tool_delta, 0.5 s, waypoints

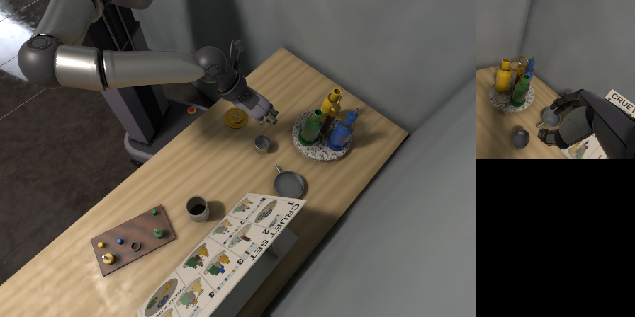R 62 646 423, 19 95 26, 78 1 -62, 36, tips 13 15 104, 20 64 105, 6 64 105, -8 34 55. Base. Camera 873, 0 91 42, 100 0 0

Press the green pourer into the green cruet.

R367474493486502539502t500499500i500501500m500501500r500500500 B500500500
